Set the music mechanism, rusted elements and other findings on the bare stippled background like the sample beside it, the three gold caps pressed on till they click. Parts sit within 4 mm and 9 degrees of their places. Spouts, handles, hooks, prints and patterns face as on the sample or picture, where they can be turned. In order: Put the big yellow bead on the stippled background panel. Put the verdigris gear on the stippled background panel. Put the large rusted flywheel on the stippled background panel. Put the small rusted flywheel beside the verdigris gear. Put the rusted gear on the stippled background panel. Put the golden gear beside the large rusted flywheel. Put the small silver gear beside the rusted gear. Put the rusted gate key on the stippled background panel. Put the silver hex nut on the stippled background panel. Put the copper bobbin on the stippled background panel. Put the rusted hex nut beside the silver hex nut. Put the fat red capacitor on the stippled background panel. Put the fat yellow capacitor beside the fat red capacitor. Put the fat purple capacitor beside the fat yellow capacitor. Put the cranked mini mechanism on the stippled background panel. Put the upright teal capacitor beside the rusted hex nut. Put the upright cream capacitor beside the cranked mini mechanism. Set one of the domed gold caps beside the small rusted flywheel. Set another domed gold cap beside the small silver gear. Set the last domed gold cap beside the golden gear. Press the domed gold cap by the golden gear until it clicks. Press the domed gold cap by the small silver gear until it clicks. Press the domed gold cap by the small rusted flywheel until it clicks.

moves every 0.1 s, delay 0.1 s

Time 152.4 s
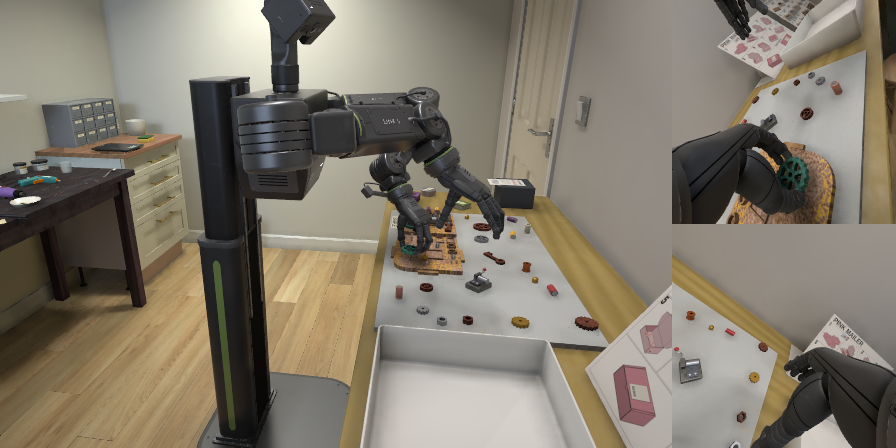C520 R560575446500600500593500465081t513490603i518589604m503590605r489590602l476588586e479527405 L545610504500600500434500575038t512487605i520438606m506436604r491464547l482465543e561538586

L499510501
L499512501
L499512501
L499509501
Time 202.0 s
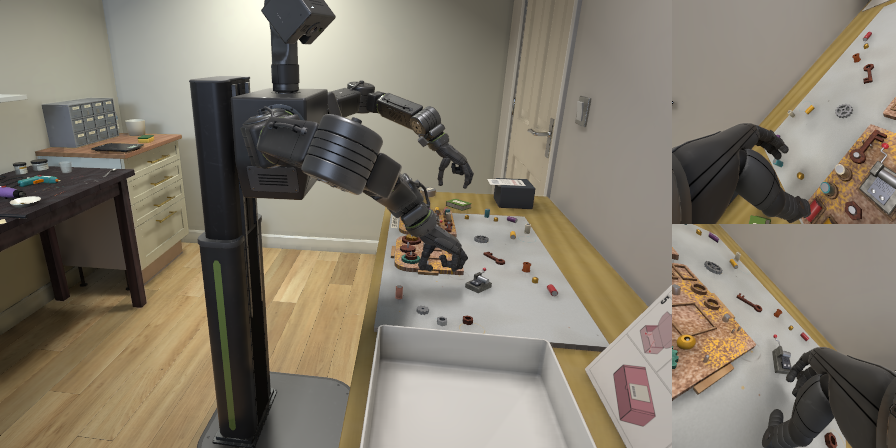C520 R554612468500600501600500503024t513514590i513565592m505536562r491534555l482533550e489539406 L588592584500600500406500533058t513496605i520425606m505425606r492467555l482467549e520536651

R469507446499492500500
R474507455499491500500
R481507465500491500500
R489505479
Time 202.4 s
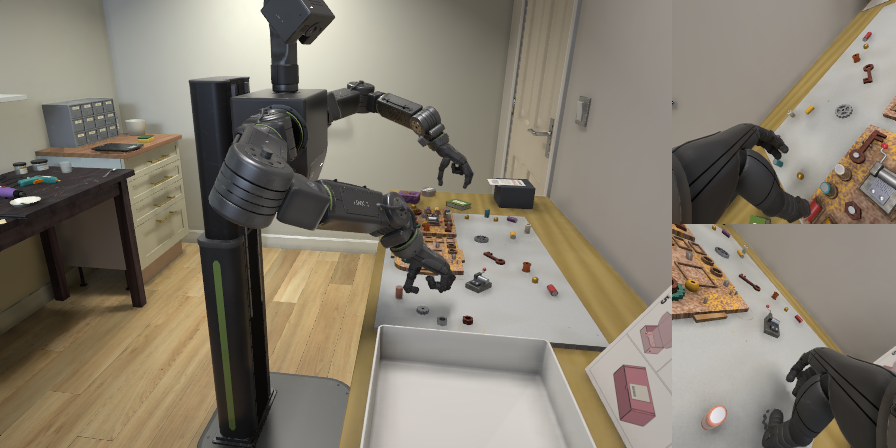C520 R545614452500600501599500512024t513514590i513565592m505536562r491534555l482533550e468544402 L588592584500600500406500533058t513496605i520425606m505425606r492467555l482467549e520536651

R495502490
hold
hold
hold
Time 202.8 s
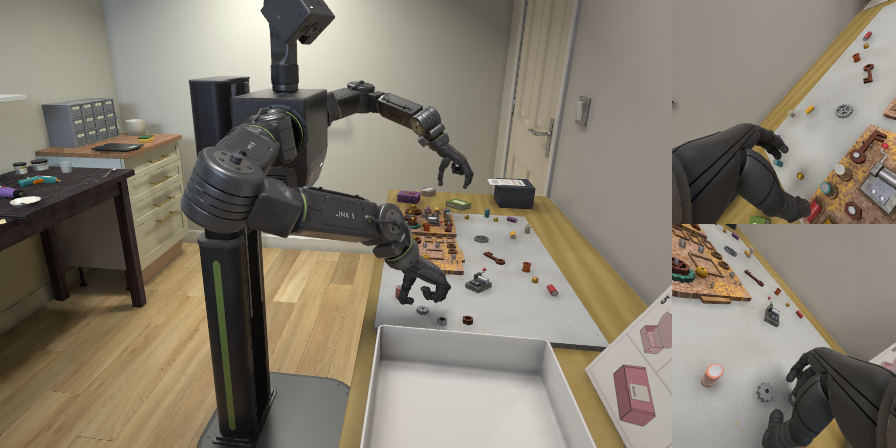C520 R543615446500600501599500517024t513514590i513565592m505536562r491534555l482533550e461545403 L588592584500600500406500533058t513496605i520425606m505425606r492467555l482467549e520536651

R501503504t500501500i500499499
R502507507t500502500i501497499
R503512509i500499500
R502514507t500502500i500498500
